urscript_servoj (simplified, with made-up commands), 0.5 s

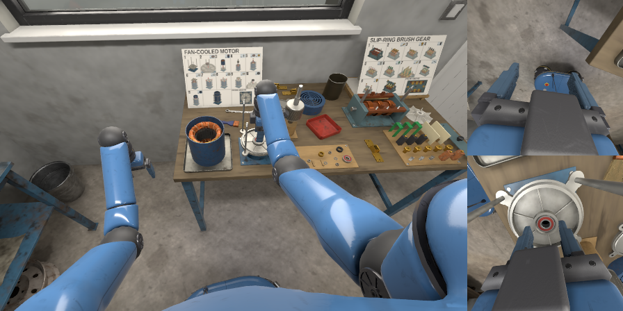R joints 4 46 59 0 -105 -83, 680 -259 113, 0 1 -100, 98 -20 -1, 50. L joints 4 30 81 0 -111 -4, 600 255 76, 0 0 -100, 0 -100 0, 94. Torso joints 655. Base. Head -13 53. Camera 103 -17 773, 59 -13 -80, -22 -98 0
right: servoj([0.0749, 0.7999, 1.0256, 0.0081, -1.8300, -1.4462])
right: rq_move(120)
left: servoj([0.0758, 0.5158, 1.4157, -0.0001, -1.9318, -0.0758])
left: rq_move(0)
set_torso([0.655])
set_base([0.000, 0.000, 0.0000])
set_head([-0.2204, 0.9214])

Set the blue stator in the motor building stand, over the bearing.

right: servoj([-0.0012, 0.8705, 1.0911, 0.0242, -1.9393, -0.7932])
right: rq_move(110)
left: servoj([0.0759, 0.5151, 1.4176, 0.0000, -1.9327, -0.0759])
set_base([0.000, 0.000, 0.0001])
set_head([-0.2180, 0.9203])
